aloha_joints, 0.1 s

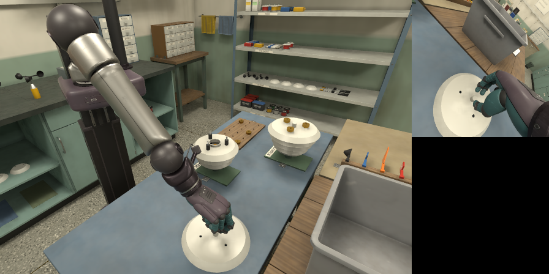R joints 11 73 22 72 21 7 -62, 692 97 56, 0 0 -100, 85 53 0, 19, tips 15 30 124, 24 64 125, 7 64 125, -10 40 66, -21 39 60. Torso joints 832. Base. Camera 1017 -152 577, -70 49 -51, 59 81 -3
[0.191, 1.278, 0.386, 1.257, 0.365, 0.128, -1.074, 0.20, 0.015, 0.030, 0.124, 0.024, 0.064, 0.125, 0.007, 0.064, 0.125, -0.010, 0.040, 0.066, -0.021, 0.039, 0.060, 0.832, 0.000, 0.000, 0.000]

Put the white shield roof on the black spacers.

[0.202, 1.299, 0.402, 1.250, 0.356, 0.117, -1.090, 0.18, 0.015, 0.031, 0.124, 0.024, 0.062, 0.125, 0.007, 0.062, 0.125, -0.010, 0.040, 0.065, -0.022, 0.039, 0.060, 0.832, 0.000, 0.000, 0.000]
